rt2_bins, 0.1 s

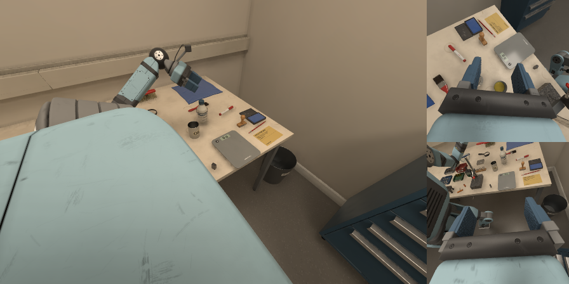R 530 -102 423, -15 92 -37, 99 13 -8, 94. L 393 636 294, 65 -51 -56, -65 -75 -8, 60. Camera 111 67 577, 38 58 -72, 84 -55 0

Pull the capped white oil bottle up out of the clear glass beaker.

0 128 128 128 128 128 128 0 139 139 116 139 142 128 92
